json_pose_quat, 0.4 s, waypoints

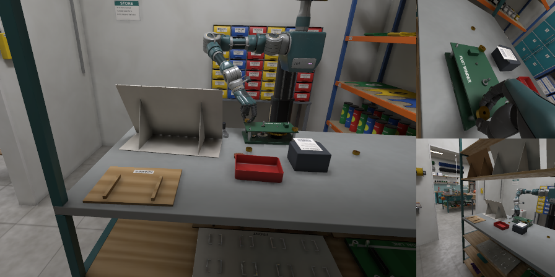R 418 -352 83, 1 0 -100, 79 61 0, 19, tips 15 31 124, 24 64 125, 6 66 125, -10 43 56, -22 42 51. Base. Camera 1533 -608 455, -92 6 -39, 5 100 2
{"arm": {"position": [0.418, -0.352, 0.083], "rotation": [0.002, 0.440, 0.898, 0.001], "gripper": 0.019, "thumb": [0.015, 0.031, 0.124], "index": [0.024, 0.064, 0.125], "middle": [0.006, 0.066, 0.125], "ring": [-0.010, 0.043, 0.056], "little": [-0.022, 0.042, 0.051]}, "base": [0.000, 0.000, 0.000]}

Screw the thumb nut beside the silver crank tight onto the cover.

{"arm": {"position": [0.420, -0.353, 0.083], "rotation": [0.004, 0.356, 0.934, -0.003], "thumb": [0.016, 0.030, 0.124], "index": [0.024, 0.065, 0.125], "middle": [0.006, 0.067, 0.125], "little": [-0.021, 0.041, 0.051]}}
